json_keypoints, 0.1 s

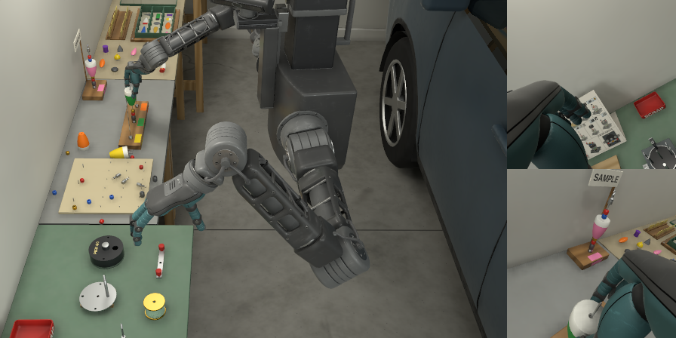R 492 -550 159, 21 10 -97, 39 -92 0, 22, tips 15 22 125, 15 72 125, 7 44 65, -10 42 58. L 382 529 552, 0 0 -100, -100 0 0, 96, tips 15 12 123, 21 -106 124, 4 -106 125, -13 -107 122. Base. Camera 375 1339 1389, -14 -75 -65, -99 15 4
{"right": {"points": [466.5, -561.7, 275.9, 484.1, -530.9, 159.4, 500.4, -569.3, 159.2], "thumb": [15.1, 21.5, 124.8], "index": [15.3, 72.3, 125.3], "middle": [6.6, 44.3, 64.8], "ring": [-10.0, 42.1, 57.7]}, "left": {"points": [382.1, 529.0, 671.6, 324.0, 529.1, 551.6, 440.0, 529.0, 551.6], "thumb": [15.0, 12.0, 123.1], "index": [21.1, -105.6, 124.2], "middle": [4.0, -106.2, 125.3], "ring": [-12.6, -106.9, 121.5]}, "base": [0.0, 0.0, 0.000]}

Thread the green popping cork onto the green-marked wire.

{"right": {"points": [466.3, -561.7, 256.3, 487.2, -538.1, 139.8, 497.5, -562.4, 139.7], "thumb": [16.2, 29.4, 123.6], "index": [16.0, 64.9, 124.2], "middle": [6.7, 44.4, 64.9], "ring": [-10.0, 41.3, 58.4]}, "left": {"points": [381.9, 528.9, 671.4, 323.9, 529.0, 551.4, 439.9, 528.9, 551.4]}}
